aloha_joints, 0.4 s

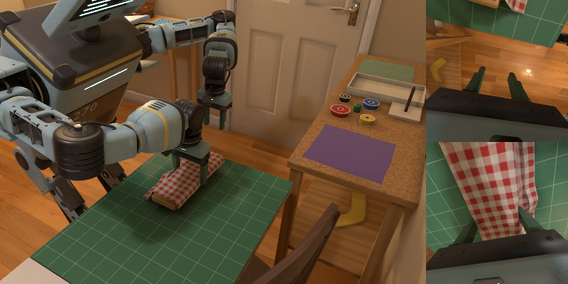R joints 122 14 -98 99 -91 82 -5, 464 -2 43, 0 0 -100, -100 1 0, 83. L joints 132 58 -105 130 91 -82 -20, 402 244 73, 0 0 -100, -100 0 0, 50. Torso joints 342. Base. Camera 932 -669 715, -42 71 -56, 86 51 1
[2.306, 1.017, -1.829, 2.263, 1.582, -1.437, -0.343, 0.46, 2.130, 0.243, -1.708, 1.720, -1.585, 1.432, -0.087, 0.75, 0.342, 0.000, 0.000, 0.000]

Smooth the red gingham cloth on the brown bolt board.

[2.306, 1.017, -1.828, 2.264, 1.582, -1.437, -0.342, 0.46, 2.210, 0.201, -1.629, 1.492, -1.484, 1.532, -0.277, 0.62, 0.342, 0.000, 0.000, 0.000]
